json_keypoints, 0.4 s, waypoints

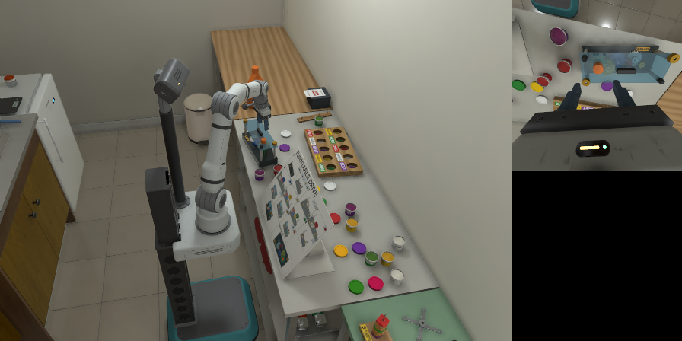R 386 433 252, 11 3 -99, -25 97 1, 60. Base. Camera -8 -1206 1462, 16 72 -67, 98 -20 1
{"arm": {"points": [372.5, 429.1, 371.5, 395.7, 394.3, 252.1, 375.8, 472.2, 252.6]}, "base": [0.0, 0.0, 0.000]}

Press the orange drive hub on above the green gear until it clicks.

{"arm": {"points": [370.3, 427.0, 378.4, 393.3, 392.0, 259.0, 373.5, 469.9, 259.4]}, "base": [0.1, 0.0, 0.000]}
